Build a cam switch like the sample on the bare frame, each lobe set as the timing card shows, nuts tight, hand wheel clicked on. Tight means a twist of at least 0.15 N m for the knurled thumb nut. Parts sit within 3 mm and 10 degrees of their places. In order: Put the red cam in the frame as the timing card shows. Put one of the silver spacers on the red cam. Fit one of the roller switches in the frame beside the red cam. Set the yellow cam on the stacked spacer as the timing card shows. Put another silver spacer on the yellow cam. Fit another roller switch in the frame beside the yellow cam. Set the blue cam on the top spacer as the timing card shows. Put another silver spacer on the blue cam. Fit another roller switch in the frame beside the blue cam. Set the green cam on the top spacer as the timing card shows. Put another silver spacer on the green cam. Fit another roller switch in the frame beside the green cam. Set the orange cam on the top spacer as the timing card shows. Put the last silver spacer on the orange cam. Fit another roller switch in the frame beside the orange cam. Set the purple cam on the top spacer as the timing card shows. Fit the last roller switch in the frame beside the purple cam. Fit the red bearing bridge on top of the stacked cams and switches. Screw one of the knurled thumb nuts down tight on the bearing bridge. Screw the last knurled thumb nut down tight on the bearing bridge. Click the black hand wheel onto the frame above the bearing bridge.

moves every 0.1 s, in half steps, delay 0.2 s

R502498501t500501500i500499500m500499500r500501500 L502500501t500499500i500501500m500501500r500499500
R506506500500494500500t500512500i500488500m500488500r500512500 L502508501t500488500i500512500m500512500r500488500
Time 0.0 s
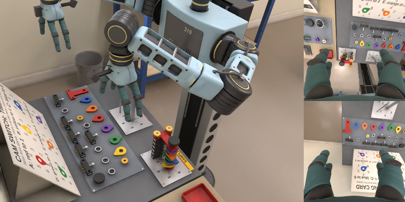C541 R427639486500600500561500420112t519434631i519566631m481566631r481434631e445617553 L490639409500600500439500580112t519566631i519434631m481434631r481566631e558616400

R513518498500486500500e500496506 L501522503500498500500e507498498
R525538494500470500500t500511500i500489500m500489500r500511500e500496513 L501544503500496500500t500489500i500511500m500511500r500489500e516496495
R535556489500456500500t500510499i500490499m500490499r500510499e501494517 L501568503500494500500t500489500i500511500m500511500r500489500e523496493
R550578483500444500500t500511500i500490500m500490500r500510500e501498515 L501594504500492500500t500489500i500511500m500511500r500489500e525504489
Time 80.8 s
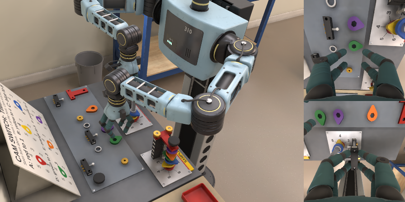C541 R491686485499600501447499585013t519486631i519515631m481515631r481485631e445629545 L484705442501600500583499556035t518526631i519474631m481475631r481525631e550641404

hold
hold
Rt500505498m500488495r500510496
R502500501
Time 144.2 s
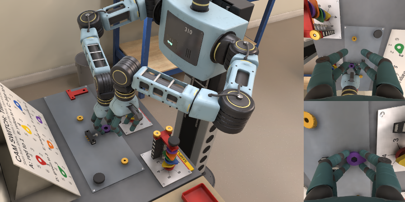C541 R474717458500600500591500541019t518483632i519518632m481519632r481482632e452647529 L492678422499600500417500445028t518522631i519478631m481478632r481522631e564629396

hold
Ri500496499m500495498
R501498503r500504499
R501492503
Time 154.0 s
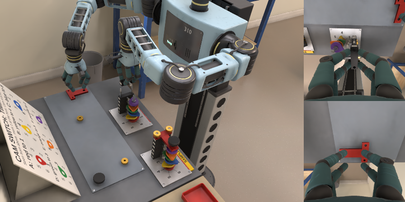C541 R437709510500600500415500448031t519476631i519524631m481524631r481476631e450637583 L492678486500600500447501585013t518515631i519485631m481485631r481515631e530629420

hold
hold
hold
R504498499 L504500499
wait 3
R503498499
hold
hold
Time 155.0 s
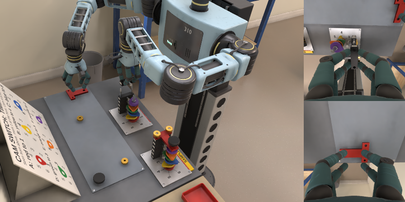C541 R437709510500600500415500448031t519476631i519524631m481524631r481476631e450637583 L492678486500600500447500584013t518515631i519485631m481485631r481515631e530629420

R503502499t500488500i500512500m500512500r500488500 L499506496500504500500
R503506499t500476500i500524500m500524500r500476500 L498514493500506500500
R504510499t500469500i500531500m500531500r500469500 L498518493
R504512499t500478500 L500516494
R503514499 L501514496
R502516501 L503512499
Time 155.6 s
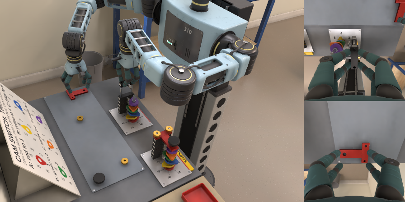C541 R437710509500600500415500448080t519451632i519547632m481547632r481453632e450637583 L491680486501600500449500586013t518515631i519485631m481485631r481515631e530630420

R502516501 L503512499m500510497r500490496
R502516501 L502514501
R503516499499498502500 L502514501
R503516499 L504514501
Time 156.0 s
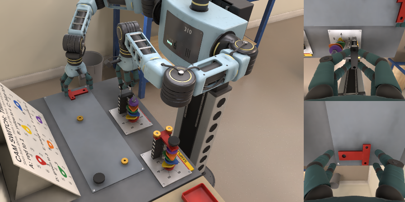C541 R437713510500600500415500448095t519444631i519556631m481556631r481444631e450638582 L491682485500600500449500586013t518515631i519485631m481485631r481515631e530631420

R504516499 L504512499
R504516499 L504510499
R504514499 L503510499
R503512499 L503508499
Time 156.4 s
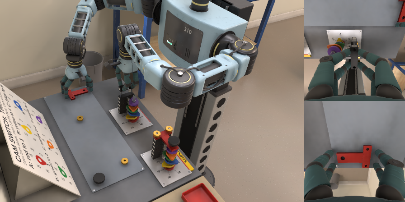C541 R437716509500600500415500447095t519444631i519556631m481556631r481444631e450639582 L491685485500600500449500586013t518515631i519485631m481485632r481515631e530632420

hold
R502504501
hold
hold
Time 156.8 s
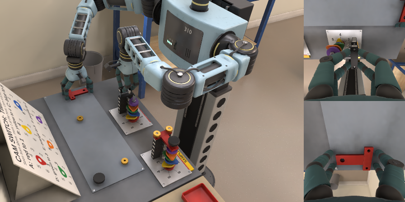C541 R437717509500600500415499447095t519444631i519556631m481556631r481444631e450640581 L491686485500600500449500586013t518514631i519485631m481485632r481515631e530633420

Rr500501500 L503508499
L502514501
L502522501
L502524501
L503522499
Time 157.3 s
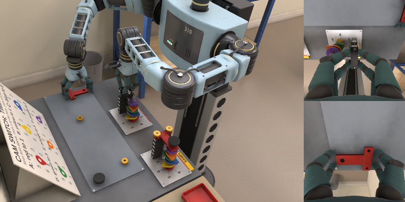C541 R437717509500600500415499447096t519444631i519556631m481556631r481444631e450640582 L491688485500600500449500586013t518515631i519485631m481485632r481515631e530634420

Ri500501499 L503518499
hold
hold
hold
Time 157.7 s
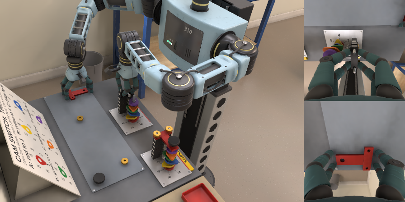C541 R437717509500600500415499447096t519444631i519556631m481556631r481444631e450640582 L491691485500600500449500586013t518515631i519485631m481485632r481515631e530635420

Rm500499500
hold
Rt499499500i500500501
R502502501t500512500i500487501m500488500r500513500 Lt500497499i500505498m500505498r500495498
R502500501m500487500 L503496499t501500500i500499500m500501500r500499500
R502498501 L503488499t500502500i500498500m500498500r500502500
Rt500502501i500496501m500496501r500505501 L502476501t500504500i500496500m500496500r500504500
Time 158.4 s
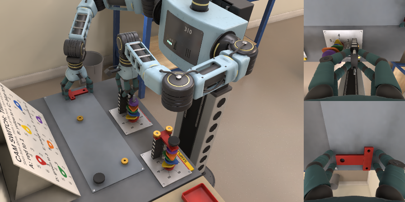C541 R437717509500600500415500447089t518448631i519553631m481553631r481447631e450640582 L491692485500600500449500586014t518515631i519485631m481485632r481515631e530635420

Rt500505501i500492501m500493501r500510501 L503460499t500507500i500494500m500492500r500507500
L501442496m500493500
Rt500509501i500491501m500491501r500513501 L502444480500496500500t500503500m500496500r500503500
Rr500511501 L505460453500488500500
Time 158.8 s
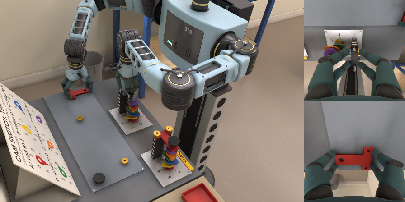C541 R437717509499600500415499447083t519449631i519548631m481547631r481450631e450640582 L491687485500600500449500586024t519520631i519480631m481480632r481520631e530633420

Rt500508500i500491500 L507480422500478500500
Rm500492500r500506500 L508492393498468499500
R503498499 L508498374498462499500
R505490497 L509504364498458499500
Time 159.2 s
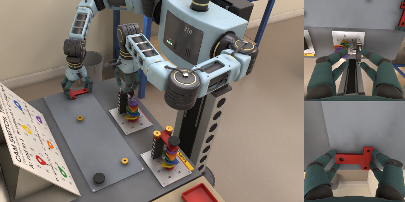C541 R437717509500600500415500447081t519450631i519547632m481546632r481454631e450640581 L491681477500600501442499582028t519522631i519478632m481477632r481522631e537631413

R510476495 L510514362498458499500
R518460491 L510526362498456499500
R532446485500506500500 L510540367498456499500
R545436479500516500500 L511556371498456499500
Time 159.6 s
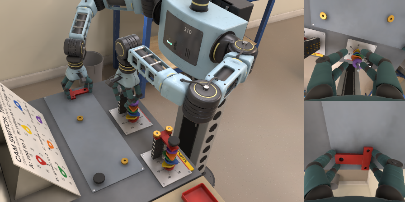C541 R438714509499600500415499447081t520450631i519547631m481546631r481456631e450639582 L493683452500600500423500563028t519522631i519478632m481477632r481522631e551632402

R560426471500534500500t499508501r500502500 L510570379500456500500
R573420463501552498500 L510582387497458501500
R583414458501568498500 L508584399497458501500
R591414454501576498500 L507582416497458501500
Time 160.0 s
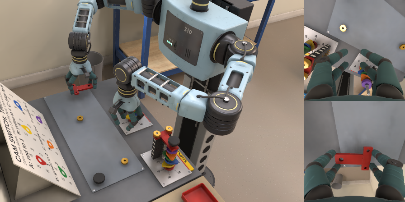C541 R447703504499600499408499461081t519449631i519547631m481545631r481456631e449637580 L494693431500600501409500542028t519522631i519478632m481477632r481522631e562636397

R596416452500580500500e479478436 L506568439497462501500e518518497
R600420451500580500500e480472422 L505554460497468501500
R605426448500580500500e481472412 L503536478497478501500
R610434448501580498500e485476400
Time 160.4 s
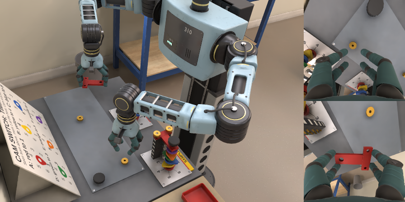C541 R460690497499600500400499499081t519449631i519547631m481545631r481456631e446633571 L495704420500600500403500523028t519522631i519478632m481477632r481522631e567640396

R613446445501580498500e490480389
R616464441499580497500
R611480444499580497500
R600492451499580497500
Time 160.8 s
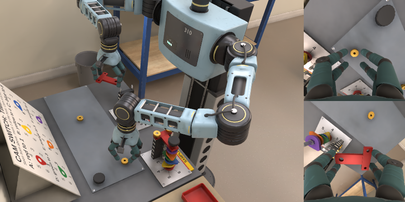C541 R478680488499600500410499544081t519449631i519547631m481545631r481456631e444630554 L495708418500600499401500516028t519522631i519478632m481477632r481522631e567640396

R580500461498572499500
R559504473498556499500
R539506485498538499500
hold
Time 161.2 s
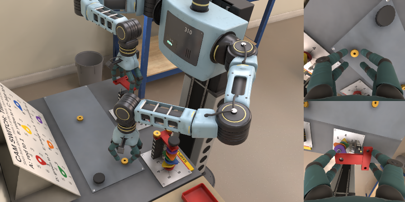C541 R493679480499600500437499578081t519449631i519547631m481545631r481456631e446629539 L495708418500600499401500516028t519522631i519478632m481477632r481522631e567640396

R509502499
L501500503
hold
hold
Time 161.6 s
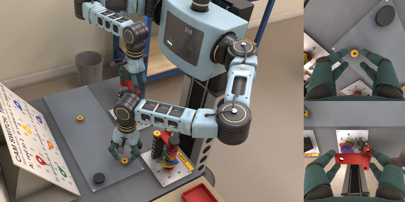C541 R497679479499600500447500585081t519449631i519547631m481545631r481456631e447629536 L495708418500600499401500516028t519522631i519478632m481477632r481522631e567640396

hold
L501498503
R499500504i501492501m501493500r501502501 L499498504
Ri501492501m501493500r501502501
Ri501492501m501493500r501502501
R501498504i501492500m501493500r501502500
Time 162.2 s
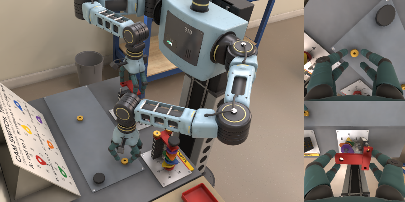C541 R496680479500600500447500585081t519449631i519547632m481545631r481456632e447629537 L495708418500600499401500516028t519522631i519478632m481477632r481522631e567640396

Ri501492500m501493500r501502500 L501498503
Ri501492500m501493500r501502500
Ri501492500m501493500r501502500
Ri501492500m501493500r501502500
Ri501492500m501493500r501502500
Ri501492500m501493500r501502500
Ri502492500m502493500r502502500
Ri502492501m502493500r502502500
Ri502492501m502493500r502502500
Ri502492501m502493500r502502500
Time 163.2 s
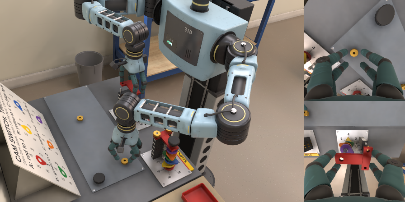C541 R496680479499600500447500585081t519449631i519547631m481545631r481456632e447629537 L495708418500600499401500516028t519522631i519478632m481477632r481522631e567640396

Ri502491500m502493500r502502500
R499500502i502491500m502493500r502502500 L501500503t500495500i500505500m500506500r500495500
R495506503503496497500i502491500m502493500r502502500 L501506503502500501500t500496499i500506498m500507498r500494498
R491512501504494495500i502492500m502493500r502502500 L502512501t500496500i500505500m500505500r500496500
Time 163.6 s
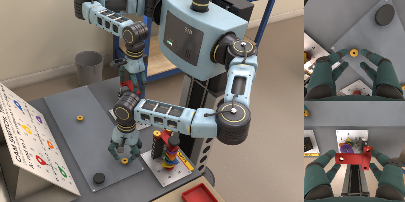C541 R496680479499600500447500585081t519449631i519547632m481545631r481456632e447629537 L495708418500600499401500516027t519521631i519478632m481478632r481521631e567640396

R491514501i502492500m502493500r502502500 L502518501t500497499i500505499m500506498r500495499
R493512502i502492500m502493500r502502500 L502522501t500501500i500499500m500501500r500501500
R497512503i502492500m502493500r502502500 L502524501t500499500i500500501m500499500r500500501
R501510503i502492500m502493500r502502500 L502526501t500500501i500499500
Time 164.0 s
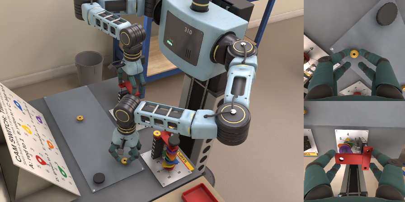C541 R495682479502600501445500583081t519449631i519547631m481545631r481456632e447631538 L495711418500600500401500516017t519517631i519484631m481485631r481516631e567642397

R501510503i502492501m502493500r502502500 L502524501
R502510501i502492501m502493500r502502500 L501520503
R501510503i502492501m502493500r502502500 L501512503500500500500
R501512503i502492500m502493500r502502500 L501506503
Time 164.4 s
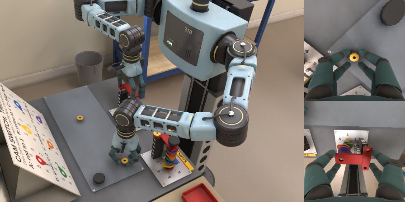C541 R495684479502600502445500583081t519449631i519547632m481545631r481456632e446632538 L495715418500600500401500516018t519517631i519483631m481483631r481517632e567643397

R501514503i502492500m502493500r502502500 Lr500500499
R501516503i502492500m502493500r502502500
R501514503i502492500m502493500r502502500
R501512503i502492500m502493500r502502500
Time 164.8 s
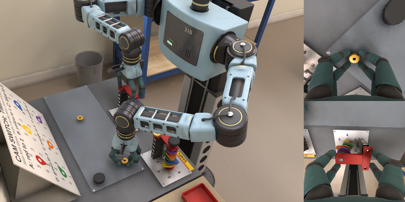C541 R495686479502600501445500583081t519449631i519547631m481545631r481456632e446633538 L495716418500600500401500516018t519517632i519483631m481483631r481517631e566644397

R501510503i502492500m502493500r502502500
R502508501i502492500m502493500r502502500
Ri502492501m502493500r502502500
Ri502492501m502493500r502502500
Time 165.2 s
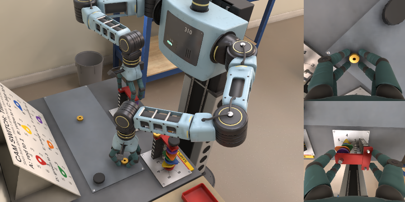C541 R495688479502600501445500583081t519449631i519547631m481545631r481456632e447634538 L495716418500600500401500516018t519517632i519483631m481483631r481517631e566644397

Ri502492501m502493500r502502500
Ri502491500m502493500r502502500
Ri502491500m502493500r502502500
Ri502492500m502493500r502502500
R501500503i502492500m502493500r502502500
R501502503i502492500m502493500r502502500
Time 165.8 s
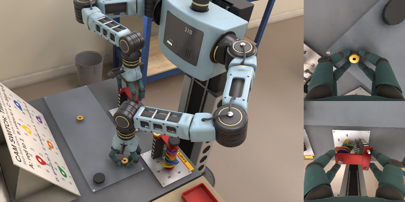C541 R495688479502600501445500583081t519449631i519547631m481545631r481456632e447634538 L495716418500600500401500516018t519517632i519483631m481483631r481517631e566644397

R501504503i502492500m502493500r502502500
R501506503i502492500m502493500r502502500
Ri502492500m502493500r502502500
Ri502492501m502493500r502502500
Ri502492501m502493500r502502500
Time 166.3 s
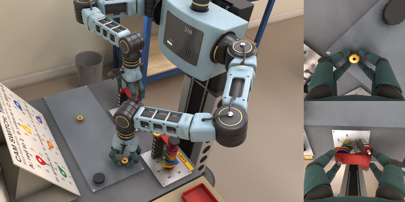C541 R495689479502600501445500583081t519449631i519547631m481545631r481456632e447634538 L495716418500600500401500516018t519517632i519483631m481483631r481517631e566644397

Ri502492501m502493500r502502500
Ri502491500m502493500r502502500
Ri502491500m502493500r502502500
Rt499506501i502494500m502495500r501502500 Lt500494499i500504500m500505500r500496500
Rt500502500i501498500m501498500r500501500 L502500501
R501494503t500499500i500501500m500501500r500499500 L502502501t500494499i500504500m500505500
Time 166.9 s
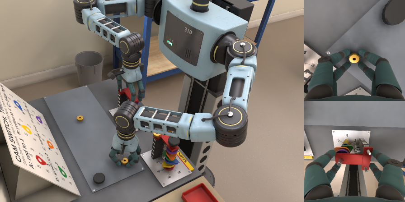C541 R495689479502600501445500583081t519449631i519547632m481545631r481456632e447634538 L495716418500600500401500516017t519516631i519483631m481483631r481517631e566644397

R499482502t500497500i500503500m500503500r500496500 Lt500495500i500504500m500505500r500496500
R496468501500498500500t500495500i500505500m500505500r500494500 L501502503i500504500m500505500r500496500
R482452496500496500500t499495500i500506500m500508500r500489500 Lt500496500i500504500m500505500r500496500
R464446494500490500500t499499500r500490499 Lt500496500i500504500m500505500r500496500
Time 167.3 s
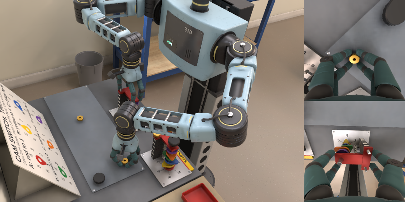C541 R495687479502600501444500583087t519446631i519550632m481548631r481454632e446633538 L495716418500600500401500516005t519509631i519488631m481490631r481512631e566644397

R435456487500474500500r500494500 Lt500496500i500504500m500505500r500496500
R407474482500456500500t500502500 Li500504500r500496500
R389506478498438499500 Li500505500m500499500r500496500
R381536478497428501500r500501500 L499498502t500496498i500505498m500506497r500496498
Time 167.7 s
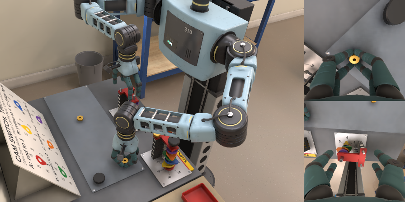C541 R488680477502600502437500578093t519445631i519554632m481554631r481445631e446630542 L495716418500600500401500516000t519506631i519491631m481494631r481508631e566644397

R383562478497424501500 L501490503t500490495i500514493m500515492r500487493
R387578479497422503500 L502480507t500485492i500522487m500524487r500479488
R392586481497422503500 L503466516t500484491i500523486m500525486r500478487
R399590481497420503500 L503454528500498500500
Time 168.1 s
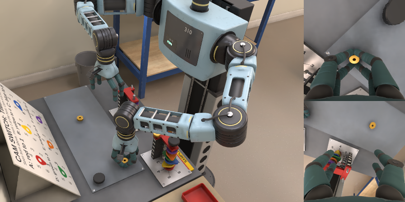C541 R466688472502600502409501542092t519445631i519554632m481554631r481446632e445634546 L495715419500600500401500516000t519504631i519493631m481495631r481506630e567643397

R413586484497422503500 L503442547501488498500m500523486
R428578487497424503500 L502432564501476498500
R450562492497436503500 L503424581501454498500
R470548496497452503500 L504418596500436500500
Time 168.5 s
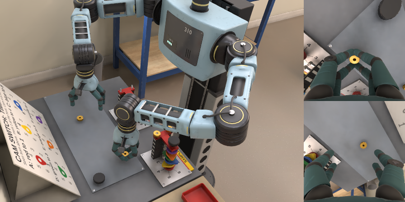C541 R451702469501600501400501499092t519445631i519554632m481554631r481446631e446639545 L495707425500600500401500510000t519504630i519493631m481496631r481506630e565641397

R485528499497472503500 L505416607500422500500
L505416613501416498500
R499504502 L505418618501414498500e432472528
R501502503500498500500 L506424622501414498500e425468534
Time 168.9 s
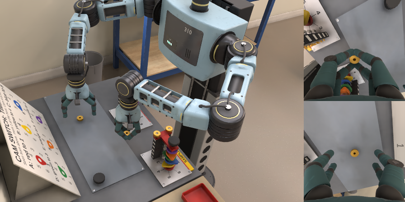C541 R446708468500600500402500478092t519445631i519554632m481554631r481446631e446641544 L495695439499600500403499477000t519504630i519493631m481496631r481506630e559638399

L505432626501414498500e420474543
L505444630503414499500e417480553
R502498501 L507462633503414499500e417488561
L507480633503416499500e419492568
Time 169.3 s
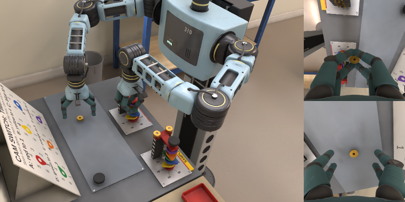C541 R446708469500600500403500476092t519445631i519554632m481554631r481446631e446641544 L495682462500600500430499429000t519504630i519493631m481496631r481506630e546633405

L506494622503416499500
L507504607503418499500
L505510580502432501500
L505514554502448501500
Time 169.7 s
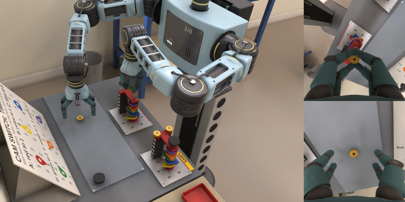C541 R446708469500600500403500476092t519445631i519554632m481554631r481446631e446641544 L496679480500600500465500406000t519504630i519493631m481496631r481506630e533632416

L503510528502470501500
hold
hold
L504500501
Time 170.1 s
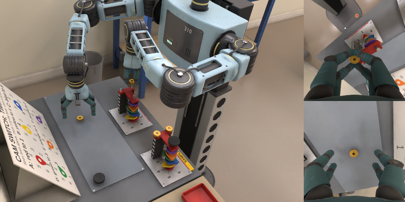C541 R446708469500600500403500476092t519445631i519554632m481554631r481446631e446641544 L496681489500600500493500400000t519504630i519493631m481496631r481506630e530633421

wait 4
R504498499
L504500499
hold
R503498499
L503498499
hold
